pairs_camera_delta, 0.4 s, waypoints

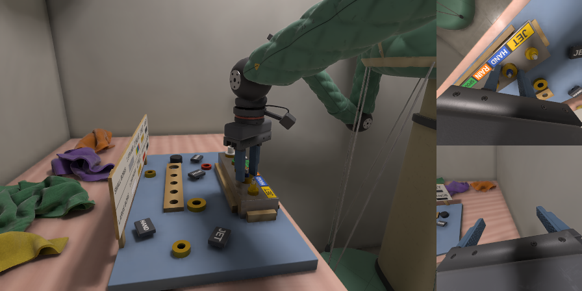R 114 -306 1017, -92 29 28, 5 -61 79, 110. L 66 63 568, -1 95 31, -71 21 -67, 36. Camera 322, 1 -95 -31

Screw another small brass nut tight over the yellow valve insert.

R: position x=+1 y=+0 z=+0 | L: position x=-13 y=-31 z=-31 rotation rx=+0.0 ry=-13.0 rz=-3.9
